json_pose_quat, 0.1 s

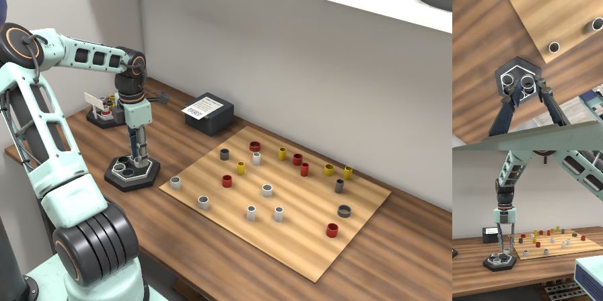R 406 345 85, 0 -1 -100, -30 -96 0, 33. Base. Camera -261 -518 907, 61 51 -60, 65 -76 1
{"arm": {"position": [0.406, 0.345, 0.085], "rotation": [0.003, 0.989, -0.150, 0.001], "gripper": 0.033}, "base": [0.000, 0.000, 0.000]}

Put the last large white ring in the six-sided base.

{"arm": {"position": [0.405, 0.348, 0.078], "rotation": [-0.001, 0.989, -0.149, 0.001], "gripper": 0.029}}
